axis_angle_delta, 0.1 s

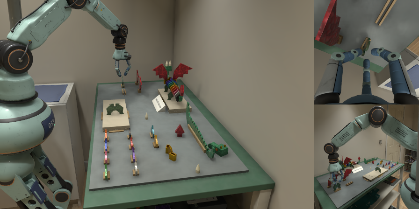R 401 440 95, 0 0 -100, -100 -7 0, 26, tips 0 -21 147, 18 10 147, -18 10 147. Base. Camera 449 -1036 514, 11 91 -39, 99 -11 1

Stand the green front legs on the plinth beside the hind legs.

position: -0.1 0.2 -0.1; rotation: 0.55 0.08 0.83 0.4; thumb: 0.0 0.0 0.0; index: -0.1 0.0 -0.1; middle: 0.0 0.0 0.0
